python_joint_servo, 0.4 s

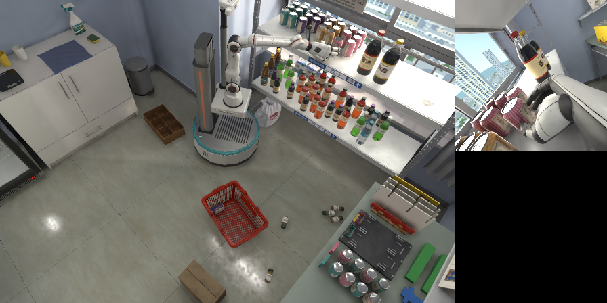R joints -4 -6 92 -145 -26 -125, 724 144 1141, 56 75 -34, 80 -60 -1, 44, tips 21 34 177, 34 99 178, 9 99 178, -14 57 94, -31 56 84. Torso joints 202. Base. Camera 447 -1743 2333, -14 57 -81, 97 25 1
arm.servo_j([-0.061, -0.105, 1.608, -2.531, -0.460, -2.180])
arm.gripper.move(0.044)
arm.move_thumb(0.021, 0.034, 0.177)
arm.move_index(0.034, 0.099, 0.178)
arm.move_middle(0.009, 0.099, 0.178)
arm.move_ring(-0.014, 0.057, 0.094)
arm.move_little(-0.031, 0.056, 0.084)
torso.move(0.202)
base.move(0.000, 0.000, 0.000)

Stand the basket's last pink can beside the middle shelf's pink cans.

arm.servo_j([-0.118, -0.056, 1.559, -2.668, -0.431, -2.052])
arm.move_index(0.033, 0.099, 0.179)
arm.move_little(-0.030, 0.056, 0.084)
